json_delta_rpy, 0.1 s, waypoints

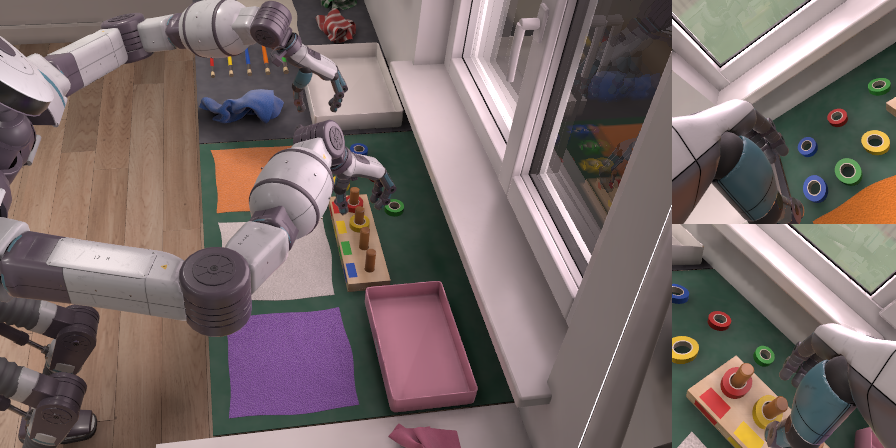R 855 137 98, 1 -1 -100, 93 36 1, 61, tips 21 17 153, 30 98 154, 6 99 154. L 768 461 147, -1 0 -100, -99 -12 1, 62, tips 21 -16 153, 30 -99 155, 5 -99 155. Base. Camera 675 -1175 1287, 7 72 -69, 100 -6 4

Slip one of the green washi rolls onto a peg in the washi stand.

{"right": {"position": {"x": 9.1, "y": 10.9, "z": 27.0}, "rotation": {"roll": 0.0, "pitch": 0.2, "yaw": 7.0}, "thumb": {"thumb_x": 0.2, "thumb_y": -0.4, "thumb_z": 0.0}, "index": {"index_x": 0.0, "index_y": 0.2, "index_z": 0.0}, "middle": {"middle_x": 0.0, "middle_y": 0.2, "middle_z": 0.0}}, "left": {"position": {"x": -0.1, "y": 0.7, "z": 0.2}, "rotation": {"roll": 0.0, "pitch": -0.2, "yaw": 0.4}, "grip": 0.53, "thumb": {"thumb_x": -0.2, "thumb_y": -0.1, "thumb_z": 0.0}, "index": {"index_x": 0.0, "index_y": -0.2, "index_z": 0.0}, "middle": {"middle_x": 0.0, "middle_y": 0.0, "middle_z": -0.1}}, "base": {"forward": 0.6, "left": 0.0, "turn_left": 0.0}}
